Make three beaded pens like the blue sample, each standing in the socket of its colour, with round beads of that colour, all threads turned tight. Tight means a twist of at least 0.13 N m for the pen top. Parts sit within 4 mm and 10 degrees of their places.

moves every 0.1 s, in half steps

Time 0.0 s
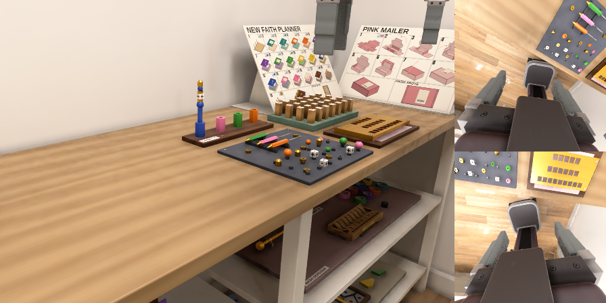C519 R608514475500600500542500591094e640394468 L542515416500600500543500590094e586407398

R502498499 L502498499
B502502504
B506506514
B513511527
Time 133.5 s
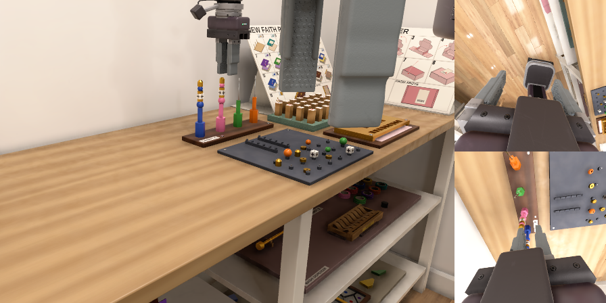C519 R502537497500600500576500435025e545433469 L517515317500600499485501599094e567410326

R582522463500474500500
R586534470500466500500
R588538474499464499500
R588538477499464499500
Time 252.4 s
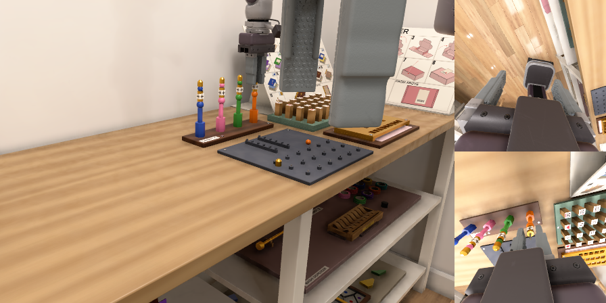C519 R519548526500600500572500569023e554444486 L517515317500600499485501599094e569413327

hold
R501496499
hold
hold
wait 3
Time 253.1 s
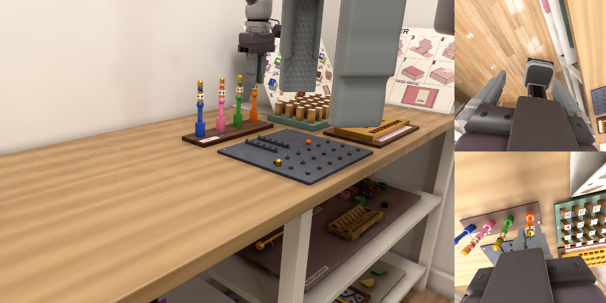C519 R519548526500600500572500569020e554444486 L517515317500600499485501599094e569413327

R513496485
R526496472
R540498456
R551504441
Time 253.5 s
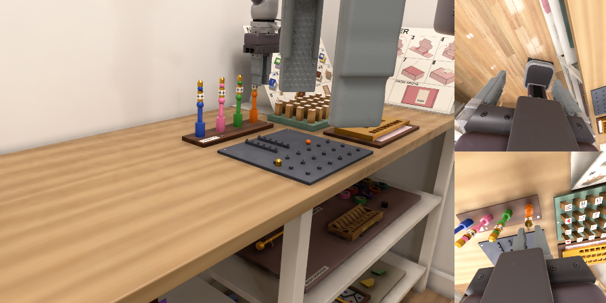C519 R524548520500600500572500569020e556439485 L517515317500600499485501599094e569413327

R553520432
R552536425500498500500
R550542424
R551542422
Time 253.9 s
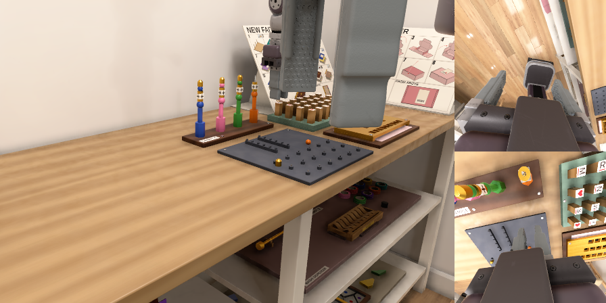C519 R535555505500600500572500570020e557435481 L517515317500600499485501599094e569413327

R551542422499498499500
R550542424
R546538428500498500500
R542534436
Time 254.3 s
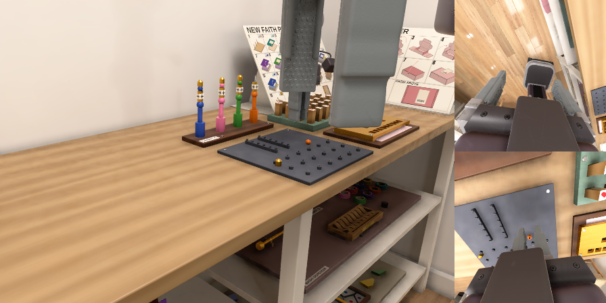C519 R545564489500600500571500571020e556438478 L517515317500600499485501599094e569413327

R534526450e501518484
R522516466e506516484 Le504504501
R513506482
R505500494
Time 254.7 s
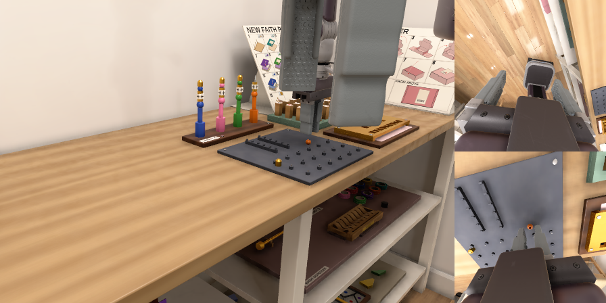C519 R550569482500600500571500571020e557441475 L517515317500600499485501599094e569413327

hold
hold
R500508500
R500516500
